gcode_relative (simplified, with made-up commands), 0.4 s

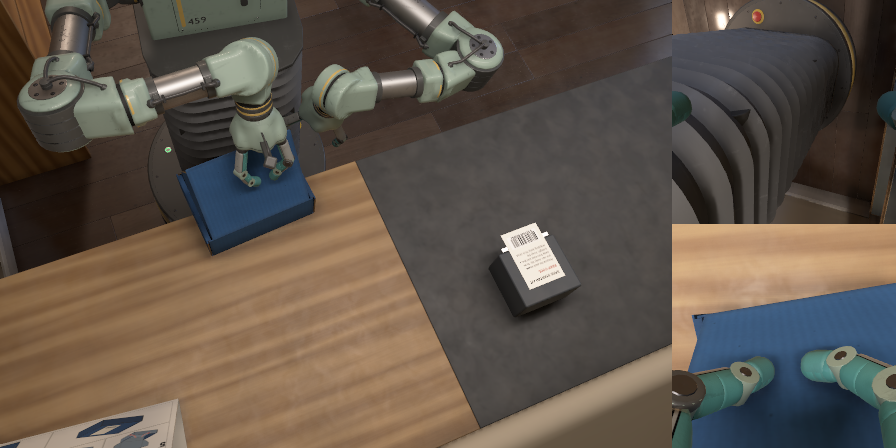R 440 13 985, 26 1 -97, -45 -88 -13, 26, tips 0 -16 147, 20 9 145, -21 13 147. L 275 149 859, -38 -7 -92, 75 56 -35, 124, tips 0 70 146, 60 -35 147, -61 -35 147. Base. Camera 980 -70 2024, -36 16 -92, 26 96 6

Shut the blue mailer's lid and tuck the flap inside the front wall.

T1 G91 G1 X0.0 Y0.0 Z0.0 A0.0 B0.0 C0.0 S24.3
T2 G91 G1 X5.7 Y-36.8 Z19.1 A1.4 B-8.6 C14.7 S124.2
